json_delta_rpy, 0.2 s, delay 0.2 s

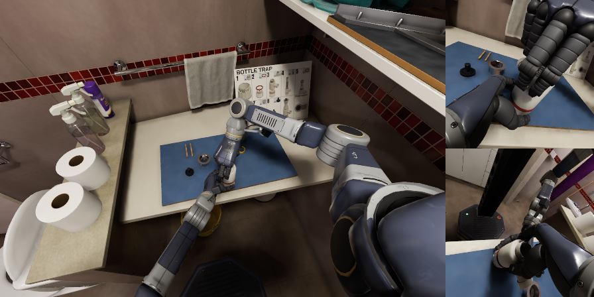R 451 -129 925, 1 3 -100, -78 63 1, 52, tips 13 12 124, 23 79 125, 6 80 125, -10 43 56, -22 42 51. L 451 -128 838, 21 -81 -55, -97 -25 0, 52, tips 14 -14 124, 23 -80 126, 6 -82 125, -9 -40 61, -20 -39 55. Base. Head -14 52. Camera 107 -18 1520, 59 -15 -79, -24 -97 0

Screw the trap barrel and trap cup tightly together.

{"right": {"position": {"x": -0.6, "y": 0.9, "z": 0.1}, "rotation": {"roll": 0.0, "pitch": 0.0, "yaw": -22.6}, "grip": 0.38}, "left": {"grip": 0.39, "ring": {"ring_x": -0.4, "ring_y": -0.4, "ring_z": -1.2}}}
